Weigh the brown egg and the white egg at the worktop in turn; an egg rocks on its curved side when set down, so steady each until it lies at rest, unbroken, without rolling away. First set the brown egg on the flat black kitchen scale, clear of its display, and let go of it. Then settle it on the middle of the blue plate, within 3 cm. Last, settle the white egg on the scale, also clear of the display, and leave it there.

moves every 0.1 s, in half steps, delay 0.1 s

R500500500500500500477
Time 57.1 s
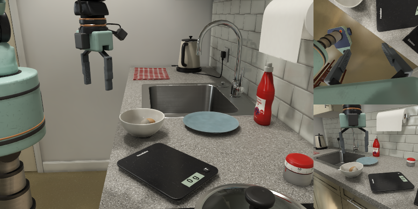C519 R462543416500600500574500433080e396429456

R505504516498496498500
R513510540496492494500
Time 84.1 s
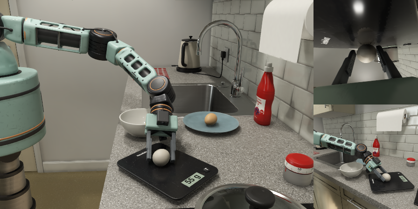C519 R502589398497555417599511504054e447527517

R500498502500500500503
R500496502
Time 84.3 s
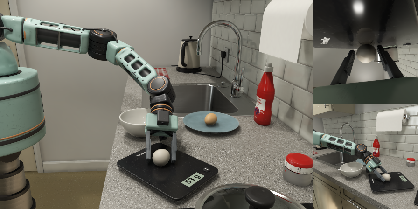C519 R502589398497555417599511504054e447526517

R500496504500500500503
hold
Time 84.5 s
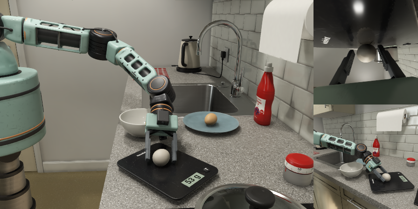C519 R502589398497555417599511504060e447526518

hold
hold
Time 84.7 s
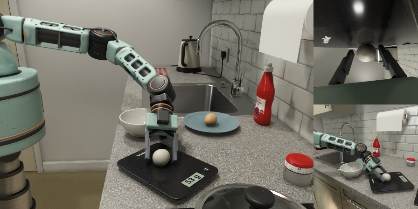C519 R503589398497555417599511504060e447526518

R499484520500500500508
R499466540
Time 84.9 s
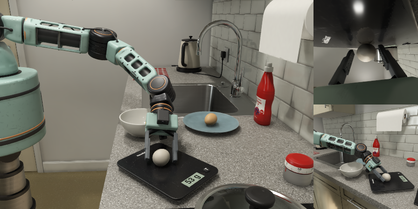C519 R502589398497555417599511504064e447526518

R500436558e492464560
R500414564e488460568
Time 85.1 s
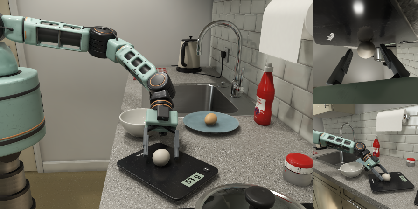C519 R503586402497555417599511504068e447525520

R502402558
R502406546
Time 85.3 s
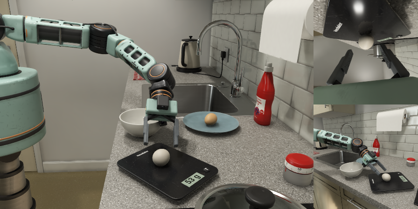C519 R503579407498555417599511504068e446522526

R501432530
R500462514
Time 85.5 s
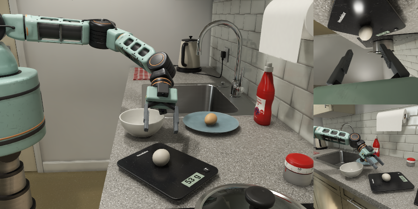C519 R503571411498555417599511504068e445518530

hold
hold
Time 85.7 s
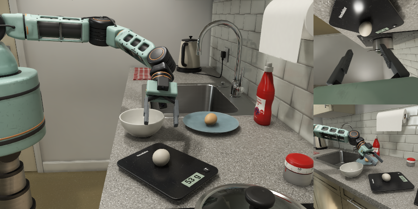C519 R503568412498555417599511504068e445515532

hold
hold
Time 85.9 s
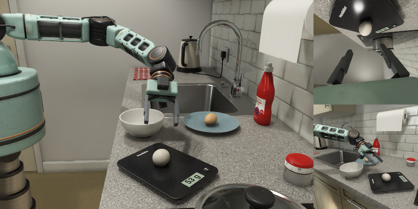C519 R503568412497555417599511504068e445515532

hold
hold
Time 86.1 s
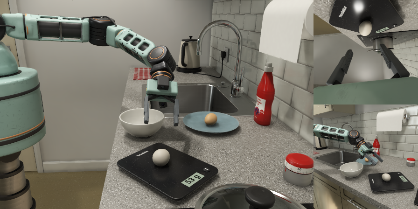C519 R503568412497555417599511504068e445515532

hold
hold
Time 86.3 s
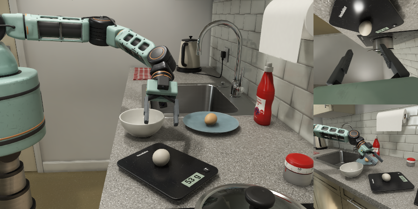C519 R503568412497555417599511504068e445515532

hold
hold
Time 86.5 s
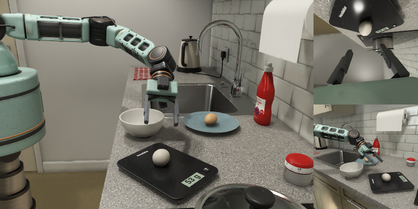C519 R503568412497555417599511504068e445515532

done
